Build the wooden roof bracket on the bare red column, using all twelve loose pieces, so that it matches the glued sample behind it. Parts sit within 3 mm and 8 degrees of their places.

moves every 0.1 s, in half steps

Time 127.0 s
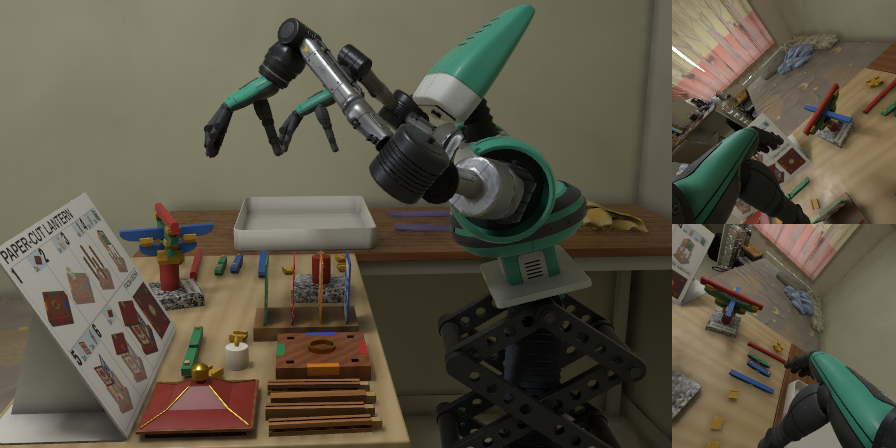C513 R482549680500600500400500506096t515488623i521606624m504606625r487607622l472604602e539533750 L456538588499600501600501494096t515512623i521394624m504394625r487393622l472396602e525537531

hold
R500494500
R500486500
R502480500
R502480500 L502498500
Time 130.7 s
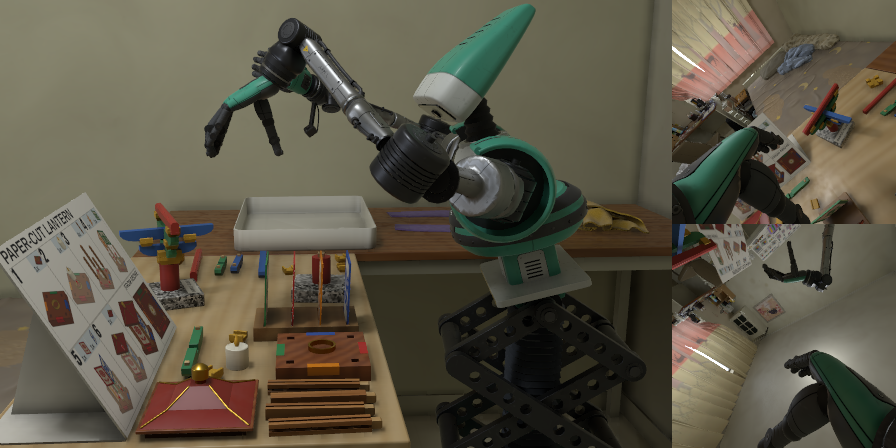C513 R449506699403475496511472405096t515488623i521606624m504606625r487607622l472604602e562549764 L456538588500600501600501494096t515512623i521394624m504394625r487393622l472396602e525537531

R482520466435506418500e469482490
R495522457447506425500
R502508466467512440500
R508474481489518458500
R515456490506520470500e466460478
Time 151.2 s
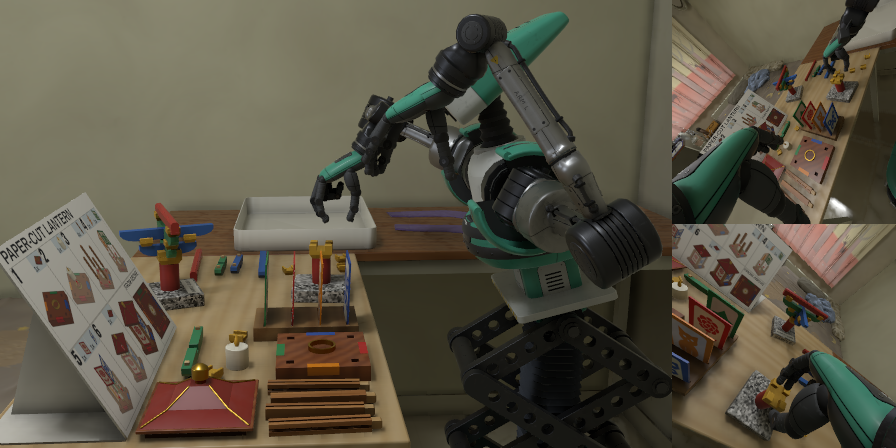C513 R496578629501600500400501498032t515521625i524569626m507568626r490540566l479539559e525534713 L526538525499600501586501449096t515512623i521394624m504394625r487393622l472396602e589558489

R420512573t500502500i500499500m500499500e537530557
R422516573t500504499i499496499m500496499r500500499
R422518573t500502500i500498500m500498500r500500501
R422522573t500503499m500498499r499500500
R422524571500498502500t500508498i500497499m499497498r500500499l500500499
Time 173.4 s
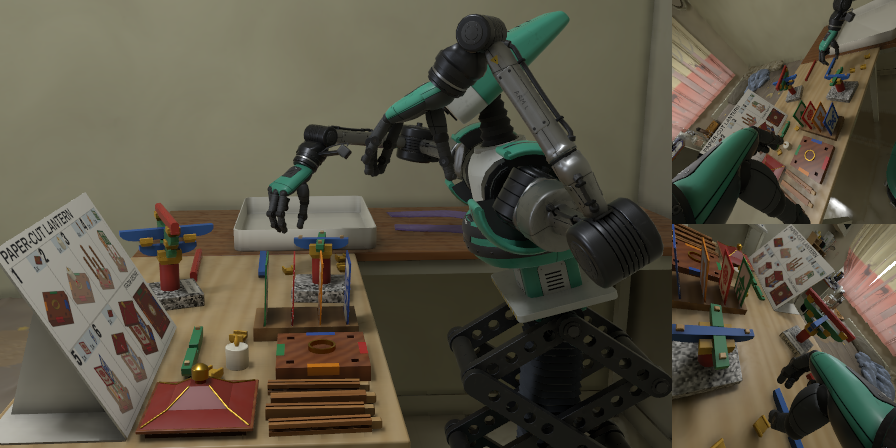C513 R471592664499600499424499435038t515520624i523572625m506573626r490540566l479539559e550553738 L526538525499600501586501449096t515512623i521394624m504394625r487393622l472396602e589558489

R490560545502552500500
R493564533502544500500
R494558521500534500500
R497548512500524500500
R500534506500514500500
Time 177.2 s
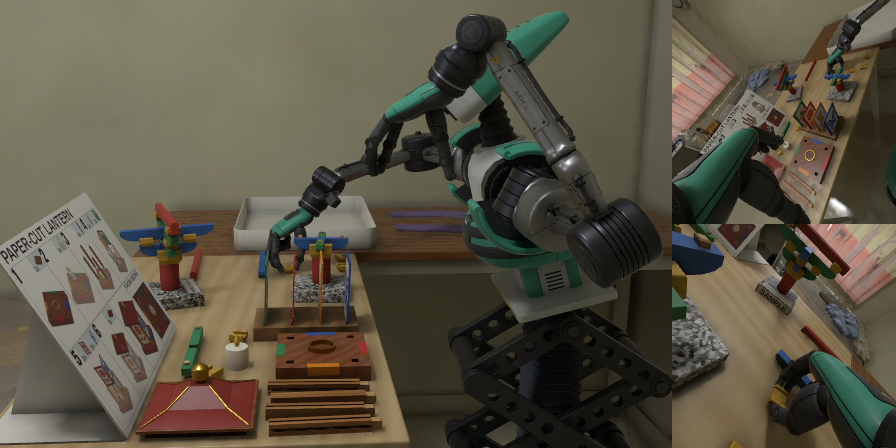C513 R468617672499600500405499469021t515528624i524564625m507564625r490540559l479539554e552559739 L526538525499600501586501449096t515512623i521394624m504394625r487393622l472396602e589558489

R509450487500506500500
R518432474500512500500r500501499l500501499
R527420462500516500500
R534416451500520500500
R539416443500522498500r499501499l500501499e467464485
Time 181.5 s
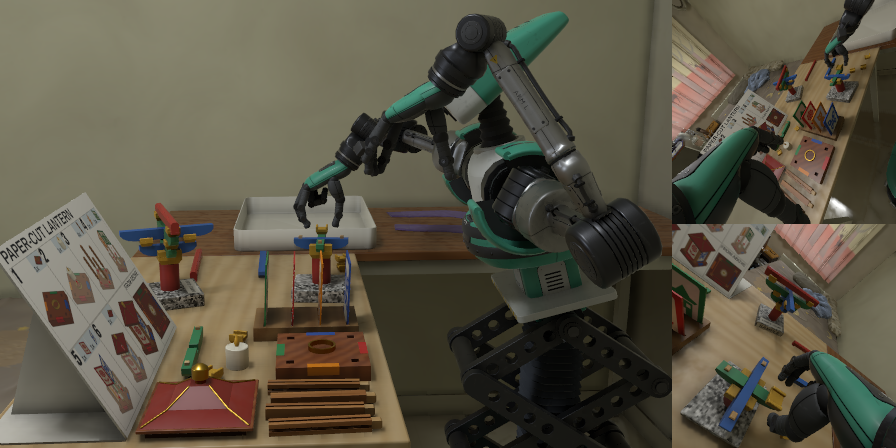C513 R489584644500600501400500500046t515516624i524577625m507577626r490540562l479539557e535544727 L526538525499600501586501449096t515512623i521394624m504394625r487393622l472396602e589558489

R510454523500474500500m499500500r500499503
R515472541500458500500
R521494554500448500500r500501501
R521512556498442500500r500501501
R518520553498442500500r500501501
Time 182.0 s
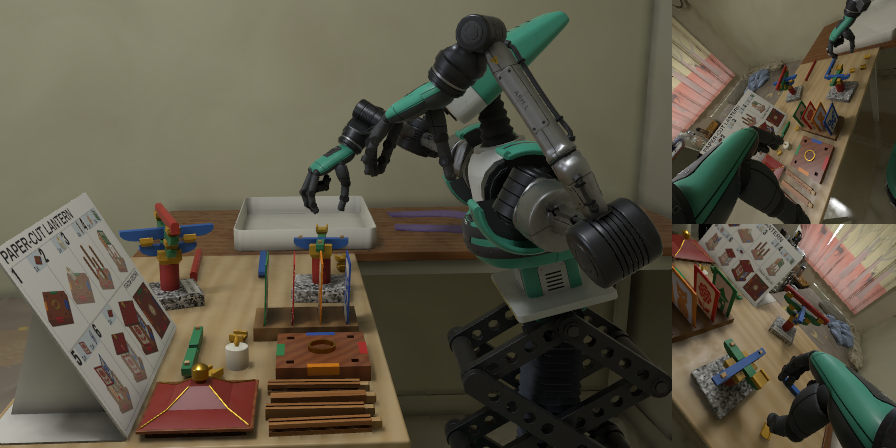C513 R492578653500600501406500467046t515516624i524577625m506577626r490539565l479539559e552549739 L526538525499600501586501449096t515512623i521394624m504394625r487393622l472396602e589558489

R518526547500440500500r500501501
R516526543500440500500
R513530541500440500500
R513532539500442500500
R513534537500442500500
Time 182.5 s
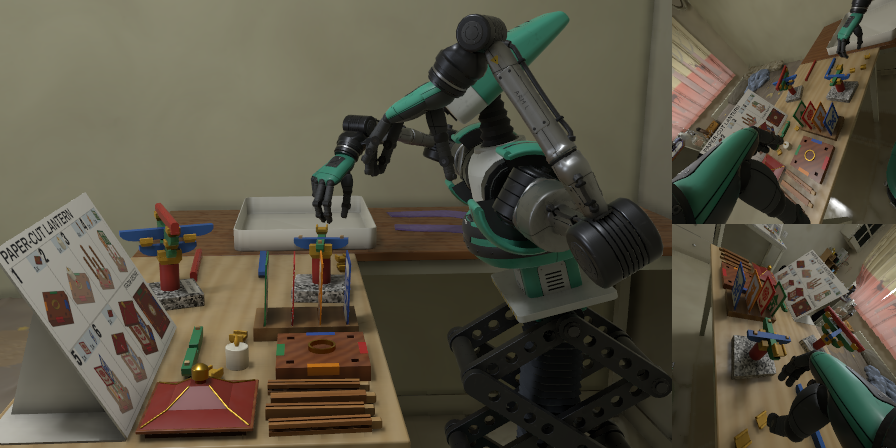C513 R497586666499600500440500420046t515516624i524577625m506577626r490540566l479539559e569555744 L526538525499600501586501449096t515512623i521394624m504394625r487393622l472396602e589558489

R513536535502440500500
R513540531502440500500
R512544529500440500500
R510548527500440498500
R508552525500444498500
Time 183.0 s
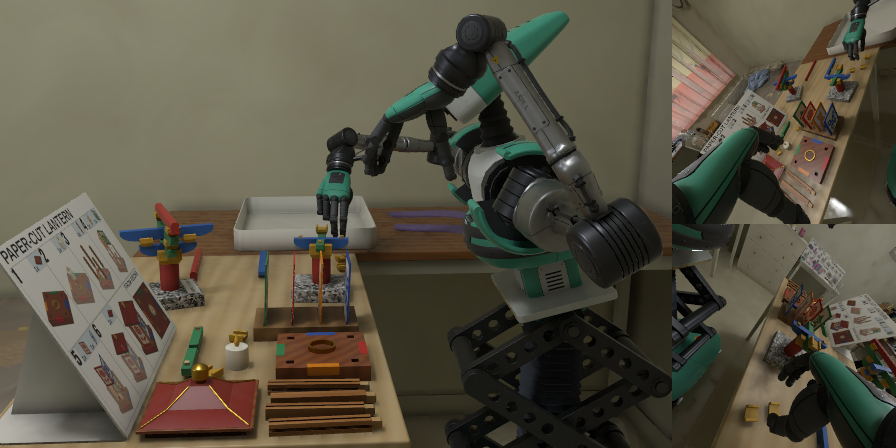C513 R500597674499600499490499400046t515516624i524577625m506577626r490540566l479539559e569557744 L526538525499600501586501449096t515512623i521394624m504394625r487393622l472396602e589558489

R507552517500450500500
R505548512502458500500
R502540506502472500500
R500528502500484500500
R500514502500492500500
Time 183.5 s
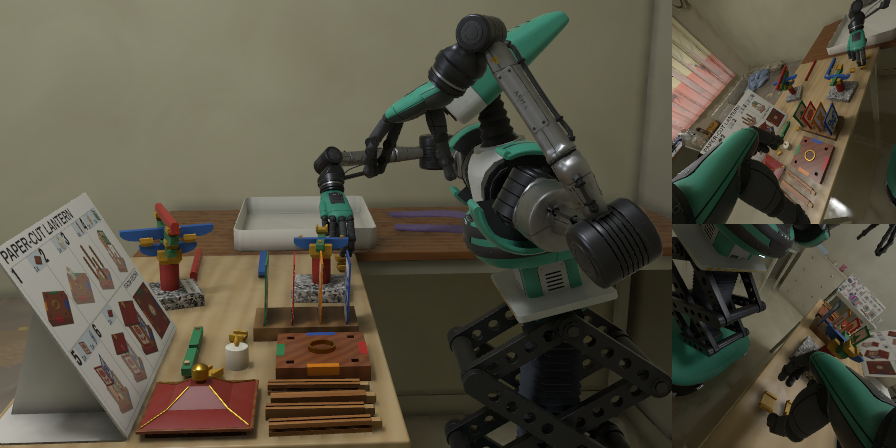C513 R501608677500600499522499402046t515516624i524577625m506577626r490540566l479539559e563559743 L526538525499600501586501449096t515512623i521394624m504394625r487393622l472396602e589558489

R500504500
hold
hold
R500508500t500503500i500497500m500497500
R500518500t500505500i500495500m500494500e498496500
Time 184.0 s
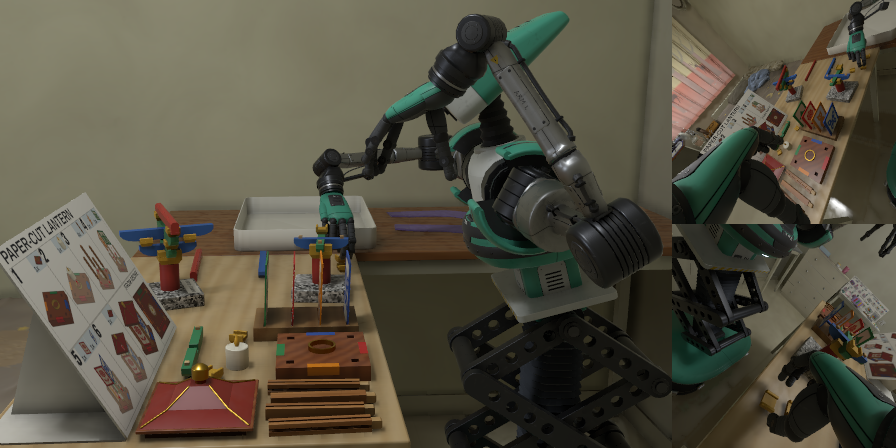C513 R501610677500600499524499403046t515516624i524577625m506577626r490540566l479539559e562559743 L526538525499600501586501449096t515512623i521394624m504394625r487393622l472396602e589558489

R500528500t500505500
R500530500498502500500t500505500i500495500m500494500
R500528500t500504500i500495500m500494500
R500520500t500504500i500495500m500494500
Rt500504500i500495500m500494500
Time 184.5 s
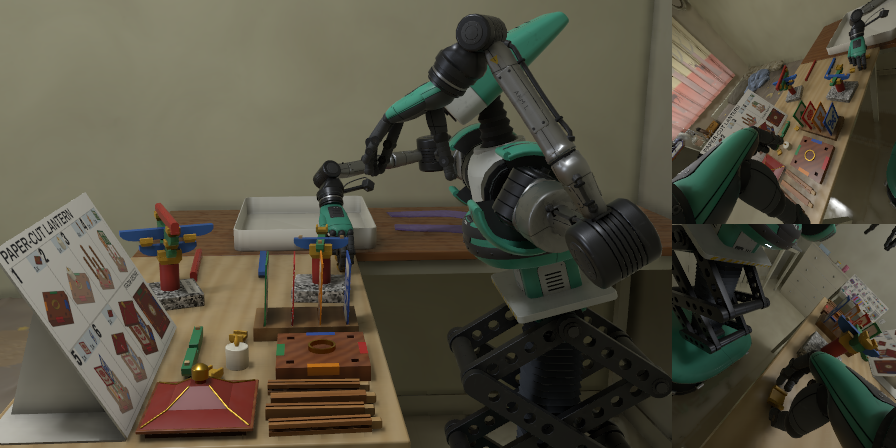C513 R501616677500600499523499403031t515523624i524570625m506568626r490540566l479539559e562560743 L526538525499600501586501449096t515512623i521394624m504394625r487393622l472396602e589558489

R500504500t500504500i500495500m500494500
R500500500t500505500i500495500m500494500
Rt499500500i500495500m500499499
Rt500502500i500499500m500498499
Rt500508498i499498499m500496498r500500499
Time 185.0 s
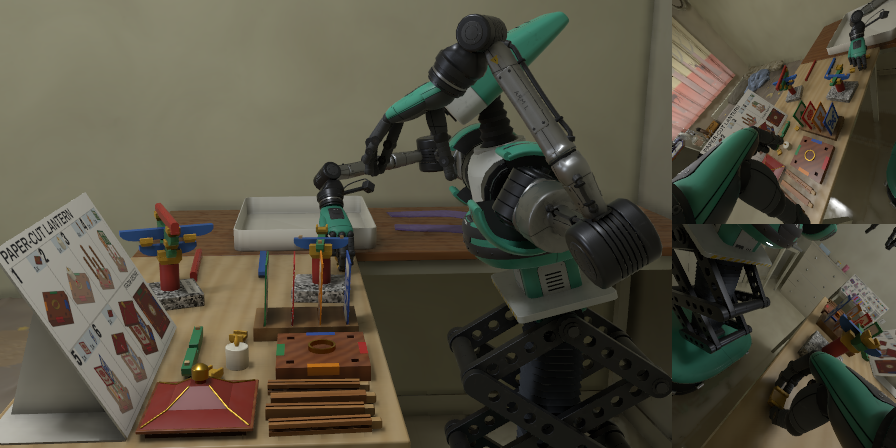C513 R501617677500600499523499403024t515524625i524563626m506563626r490540566l479539559e562560743 L526538525499600501586501449096t515512623i521394624m504394625r487393622l472396602e589558489

Rt501515496i499497498m500493497r500500497l500500498
Rt501517495i499494498m500492497l501500497
Rt501515496r500500497
Ri499493498m500491497r500500497l501501497
R500496500
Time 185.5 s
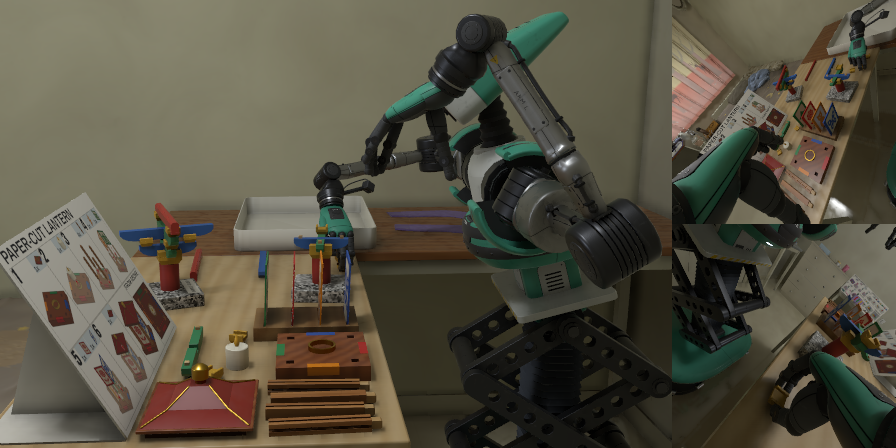C513 R501617677500600499523499403021t515527624i524564625m506563626r490540562l479539557e562560743 L526538525499600501586501449096t515512623i521394624m504394625r487393622l472396602e589558489

R500484500500502500500r500500497l500500498
R500466498500508500500r500500497l500500498
R499444492500522500500
R497426486500534500500
R494418476500546500500r499501498l500501498
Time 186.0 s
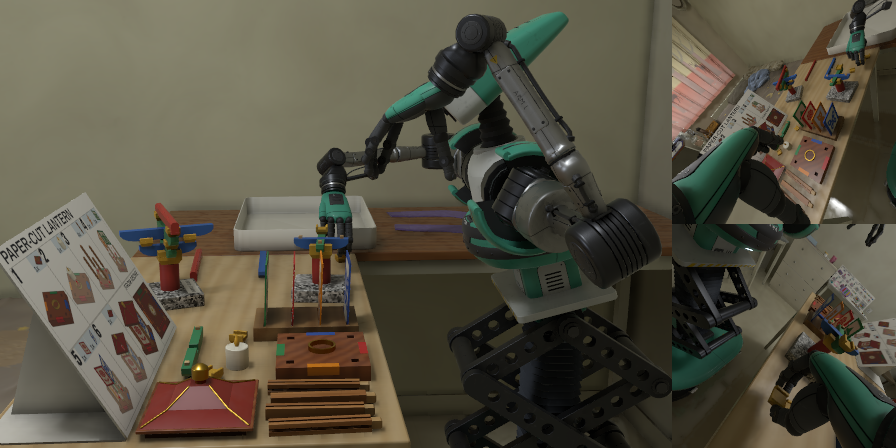C513 R501609676500600499513499401021t516527624i523564625m507563626r491540558l479539553e565558744 L526538525499600501586501449096t515512623i521394624m504394625r487393622l472396602e589558489

R491416465500554500500
R488422455500558498500
R488430449500558498500
R487438445500558500500r500502499l500501499
R487444443500560500500
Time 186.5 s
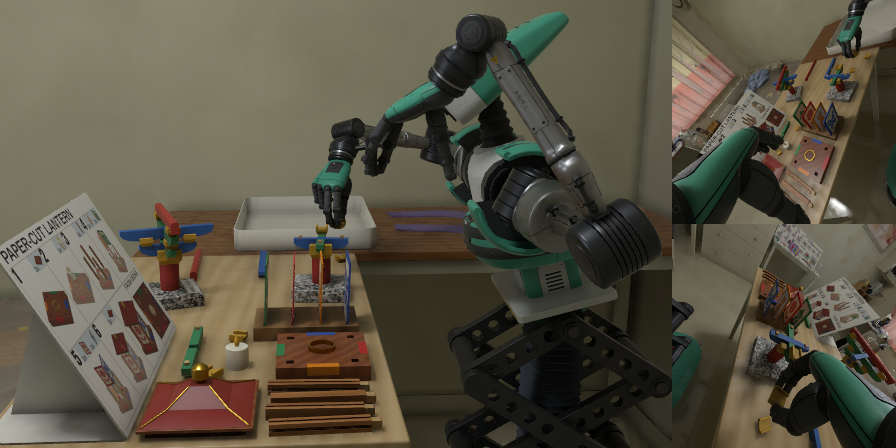C513 R498587664500600500459500409021t516527624i523564625m507563626r490541557l478541551e565555743 L526538525499600501586501449096t515512623i521394624m504394625r487393622l472396602e589558489

R487450439500560500500e455474490
R487454437498560500500e444464479
R484458433498560500500
R484464429498560500500
R484470423500560500500
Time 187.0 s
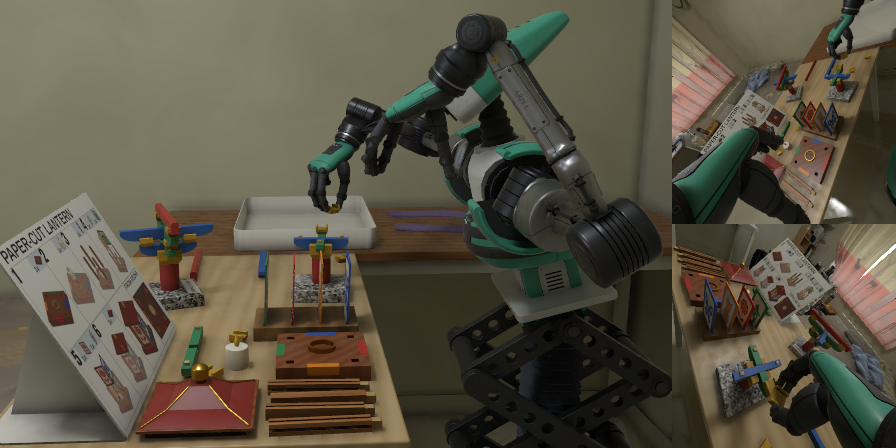C513 R494576649501600500421500439021t516527624i523564625m507563626r490543556l478541551e548546737 L526538525499600501586501449096t515512623i521394624m504394625r487393622l472396602e589558489

R481476419500560502500
R479490413500558502500e404440408
R479506411500556500500e411444397
R484530427500550500500
R490548451500540502500
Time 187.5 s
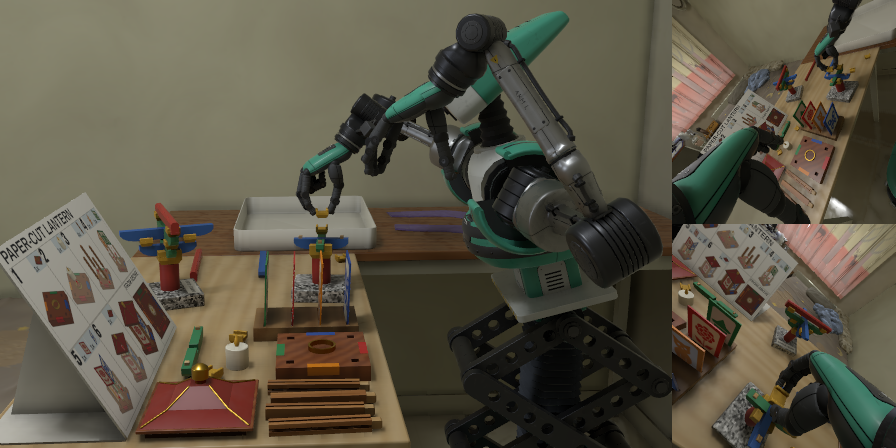C513 R489575625500600500400500491021t516527624i523564625m507563626r490543556l478541551e525533713 L526538525499600501586501449096t515512623i521394624m504394625r487393622l472396602e589558489

R496548476500524502500
R499534492498512500500
R500518500498504500500
R500508500
hold
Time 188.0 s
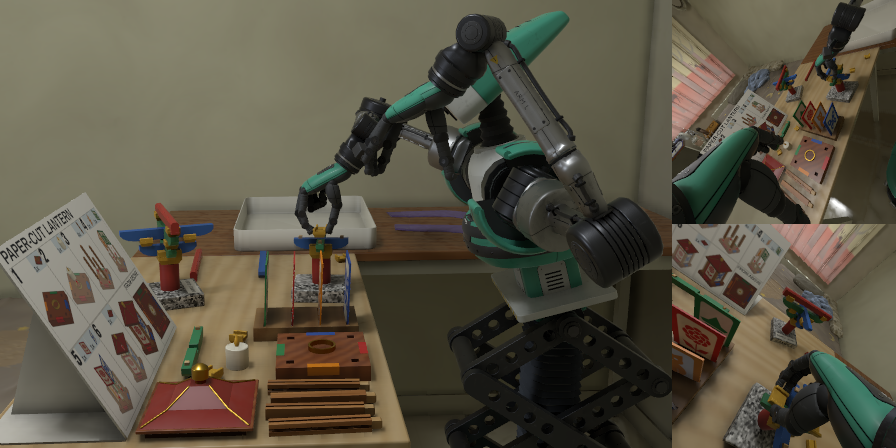C513 R489583622500600500400500503021t516527624i523564625m507563626r490543556l478541551e521535707 L526538526499600501586501449096t515512623i521394624m504394625r487393622l472396602e589558489

hold
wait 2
R502500500502498500500
R502500500502496502500
R502502500504494504500i500494499m499491496
R502504498506492503500
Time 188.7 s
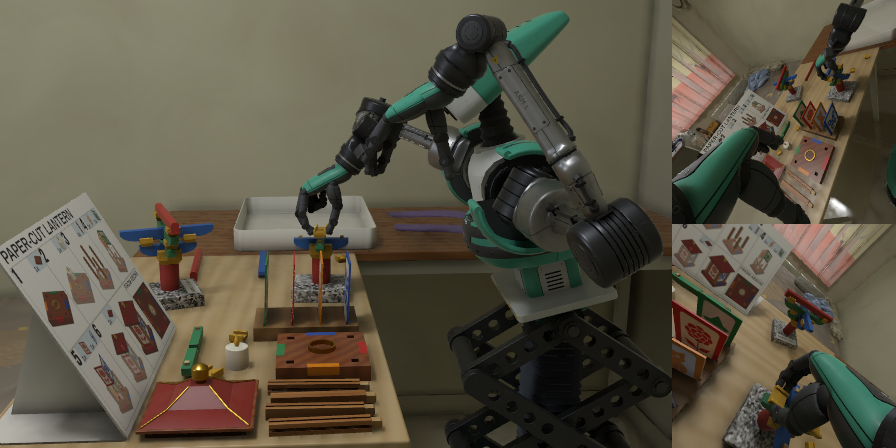C513 R489584622499600501400499501021t516527624i523564625m507563626r490543556l478541551e521535707 L526538525499600501586501449096t515512623i521394624m504394625r487393622l472396602e589558489

R502504498506492503500
R502502498504494502500
R500502500
R498506502
R498510504
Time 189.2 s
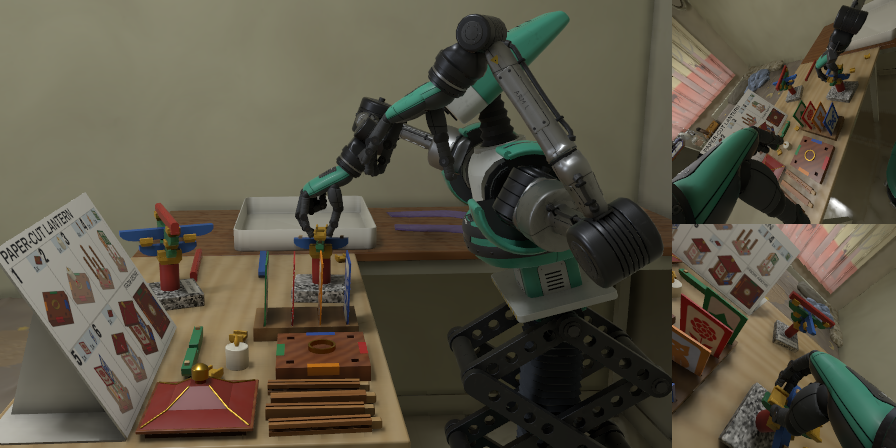C513 R489585622497600505400497496021t516527624i524564625m506562626r490543556l478541551e520535707 L526538525499600501586501449096t515512623i521394624m504394625r487393622l472396602e589558489

R500512502
R500508500
R500504500
hold
hold
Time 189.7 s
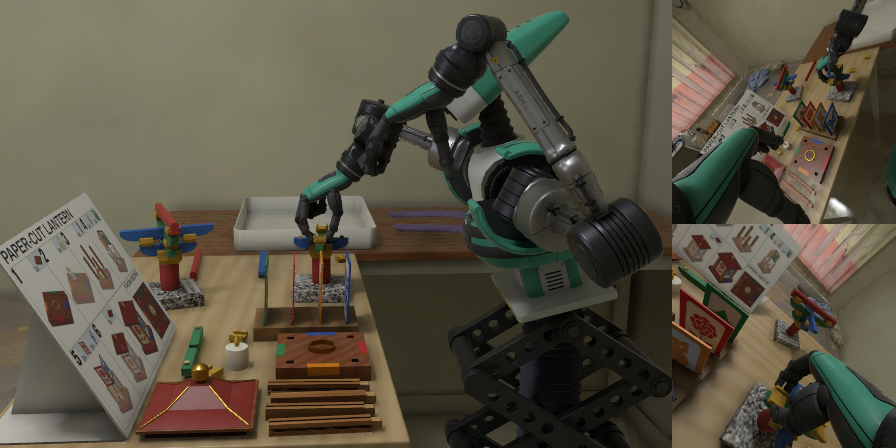C513 R489587622497600504400497496021t516527624i524564625m506562626r490543556l478541551e520536707 L526538525499600501586501449096t515512623i521394624m504394625r487393622l472396602e589558489

R500498500t501512497i499495498m499493497
Rt500505499i500498499m500497499
Rt500499500i500501500m500501500
Rt500499500
R502500500t500499500i500502500m500502500
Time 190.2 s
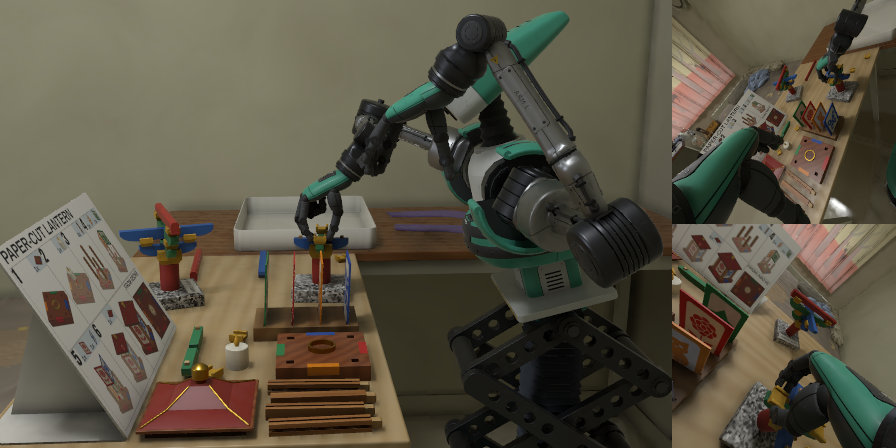C513 R489587622497600504400497496024t515525624i524565625m506564626r490543556l478541551e520536707 L526538525499600501586501449096t515512623i521394624m504394625r487393622l472396602e589558489

Rt500498500i500503500m500502500
Rt500496500i500505500m500505500
Rt500491500i500510500m500512500r500498503l501498503
Ri500510500m500512499r500498507l500498505
R500496500t500495500m500508499r500499505
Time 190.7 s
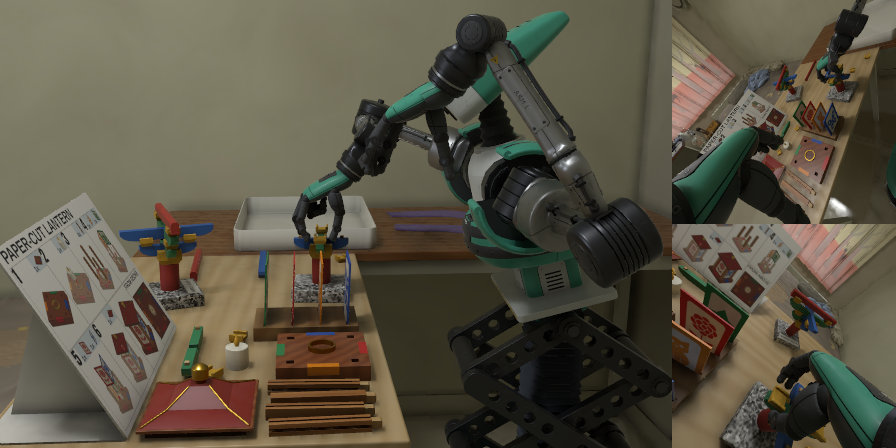C513 R489587622497600504400497496042t515518624i524574625m506575626r490541559l479540553e520536707 L526538525499600501586501449096t515512623i521394624m504394625r487393622l472396602e589558489

R500484500r500500503e502488500
R498468502500498500500r500500502l500501503e510480503
R489452513500486500500
R480446528500474500500r500500502
R468456553500460500500r500500502l501500501
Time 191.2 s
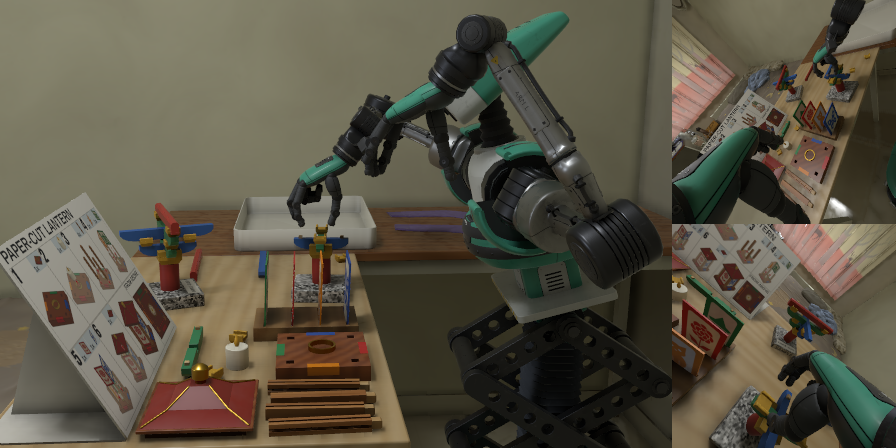C513 R486578625497600504401497487046t515516624i524578625m506577625r490541563l478540558e524533711 L526538525499600501586501449096t515512623i521394624m504394625r487393622l472396602e589558489

R464476571498450498500r500500502
R469494581498444498500
R479504580498442498500r500499501l500499501
R490514575500440498500
R498520570500440498500
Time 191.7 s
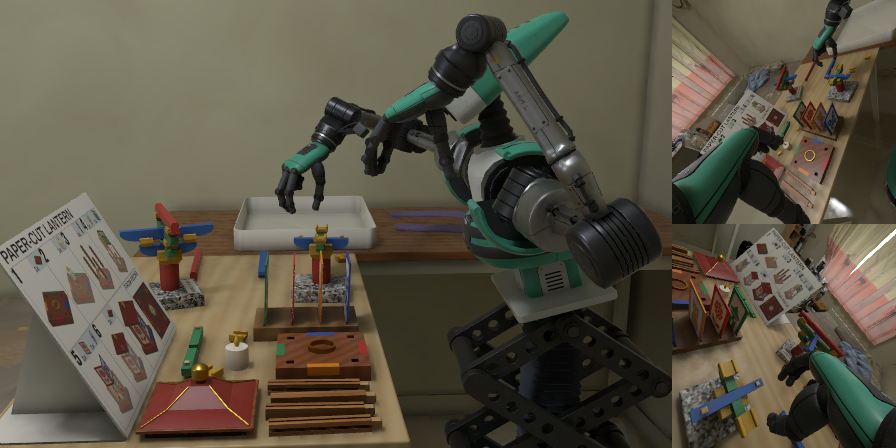C513 R479576644497600501420498441046t515516624i524578625m506577625r490540566l478539559e540545731 L526538526499600501586501449096t515512623i521394624m504394625r487393622l472396602e589558489

R504526568500442498500
R509530565500442498500
R515534561500442498500
R519538557500440498500
R522546552500440498500e521514510
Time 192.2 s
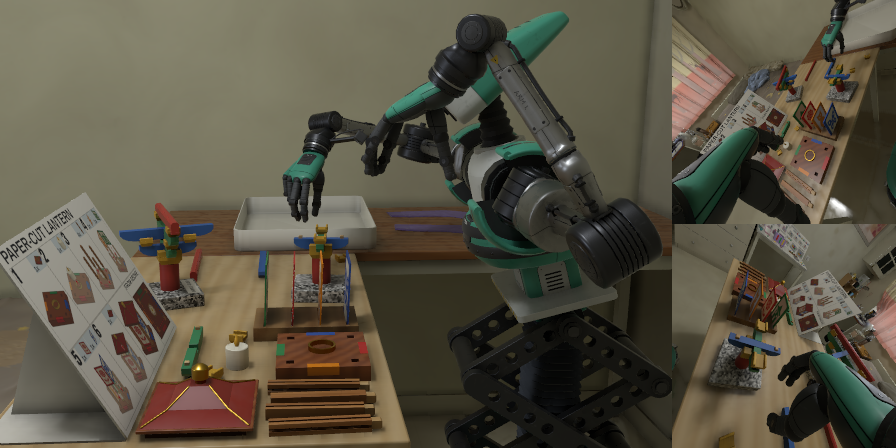C513 R482584660498600499461499408046t515516624i524578625m506577625r490540566l478539559e551553739 L526538525499600501586501449096t515512623i521394624m504394625r487393622l472396602e589558489

R524554548500442498500
R526560544502442498500
R525566536502444498500
R520568526502450498500
R513566517502460500500
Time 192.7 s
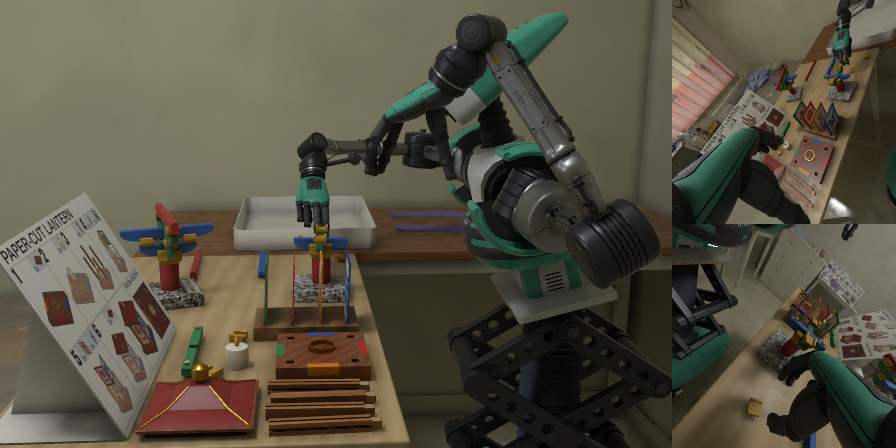C513 R488600671500600499511499401046t515516624i524578625m506577625r490540566l478539559e552558739 L526538526499600501586501449096t515512623i521394624m504394625r487393622l472396602e588558489

R507552507500472500500
R504538504500484500500
R502520502
R500506500502498500500
hold
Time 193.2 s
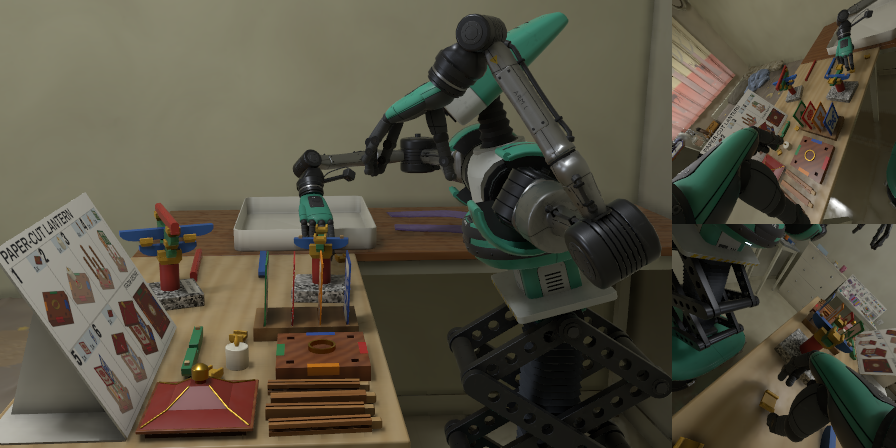C513 R489609672500600499524499403046t515516624i524578625m506577625r490540566l478539559e550560739 L526538525499600501586501449096t515512623i521394624m504394625r487393622l472396602e588558489

hold
R500508498498500500500t500503500i499497500m500498500
R500518498t500505500i499495500m500496500
R502528498t500505500m500496500
R500532500t500505500i500495500m500496500
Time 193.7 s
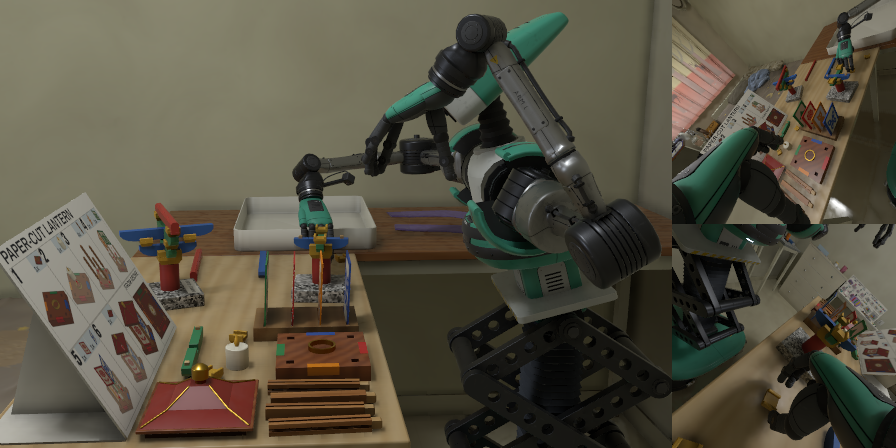C513 R489613672500600499525499403039t515520624i523573625m506574625r490540566l478539559e550561738 L526538525499600501586501449096t515512623i521394624m504394625r487393622l472396602e588558489

R500530500t500504500i500495500m500496500e498500498
R500520500t500504500i500495500m500496500
R502510500t500504500i500495500m500496500
Rt500504500i500495500m500496500
R500500500t499505500i500495500m500496500
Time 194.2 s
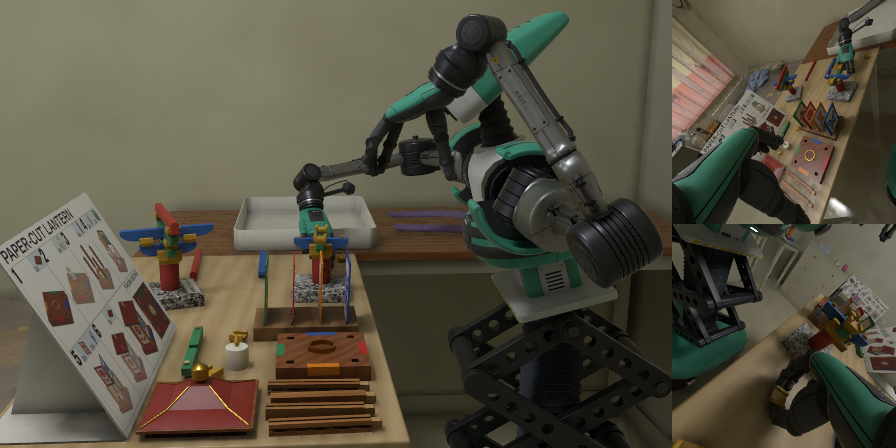C513 R489617672500600498525498403027t516526625i523566625m506568625r490540566l478539559e550561738 L526538525499600501586501449096t515512623i521394624m504394625r487393622l472396602e589558489

Rt499505500i500495500m500496500
Rt499500500i501500500m500496501
Rt500502499i500498499m501500500
Rt501508498i499496499m500498499
Rt502515496i499493498m500496497r500500497l501500497
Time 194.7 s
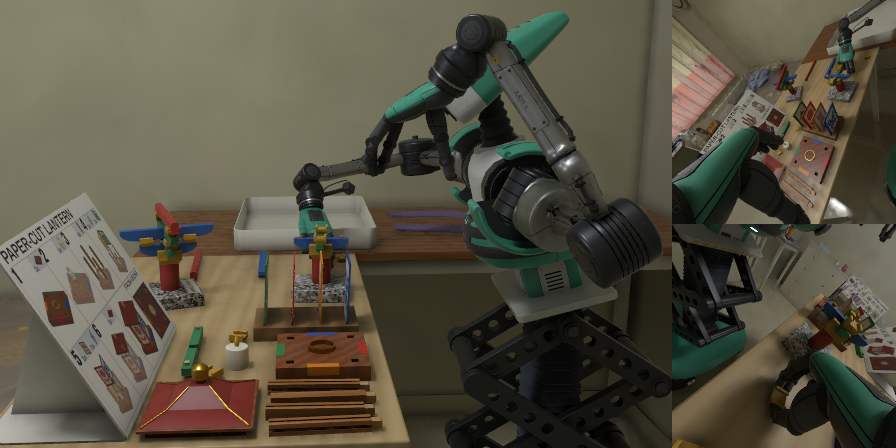C513 R489617672500600498525498403023t515527625i524564625m507566625r490540566l478539559e550561738 L526538525499600501586501449096t515512623i521394624m504394625r487393622l472396602e589558489

Rt502517496i499492498m499494497
Rt502515496r500500497
R500496500r500500497l501501498
R498484500m500494498l501501498
R494470499r500500497l501501498
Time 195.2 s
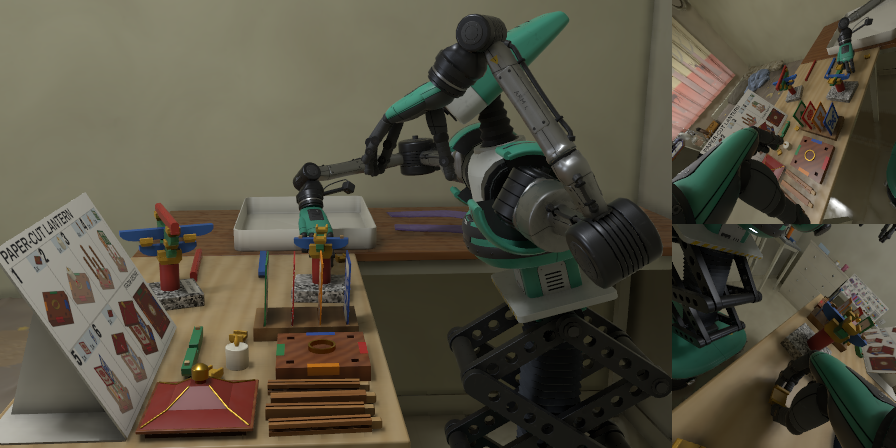C513 R489616672500600498525499403021t515528624i524564626m506565625r490540561l479540555e550561738 L526538525499600501586501449096t515512623i521394624m504394625r487393622l472396602e589558489

R479452492500504500500r500500497l500500498
R462440483500508500500
R447430470500510500500r500501498l500500498
R440426459500512500500
R443424446500514500500e447472466
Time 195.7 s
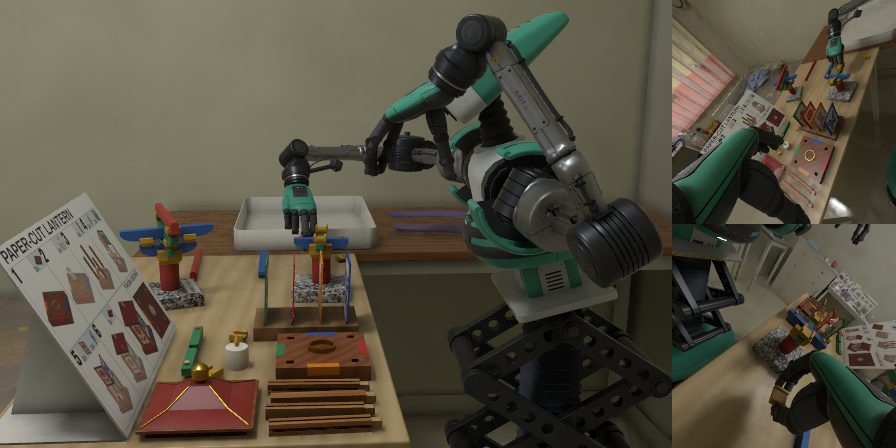C513 R478600666500600498518498402021t515528624i524564626m506565625r490540558l479540552e541558733 L526538525499600501586501449096t515512623i521394624m504394625r487393622l472396602e589558489

R453426438502516500500r499501499l500501499
R468428426502516500500
R483432419500516502500
R503440413500514502500r500501499l500501499
R519452412500514502500e478472476
